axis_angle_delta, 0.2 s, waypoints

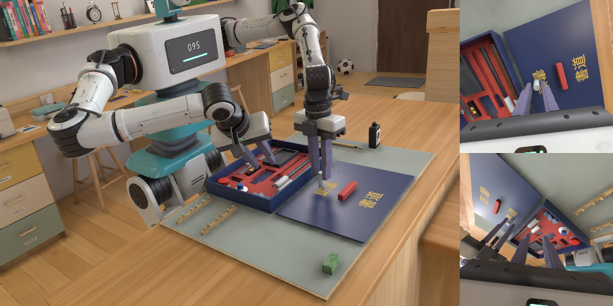R 452 -113 134, -11 60 -80, -86 -46 -23, 33. L 539 17 57, 0 0 -100, 98 -19 0, 25. Base. Camera 1000 -792 554, -64 66 -41, 75 65 -14

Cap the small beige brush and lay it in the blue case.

left position: -0.1 0.6 1.6; rotation: 0.00 0.00 -1.00 1.5
base: 0.0 0.0 0.0
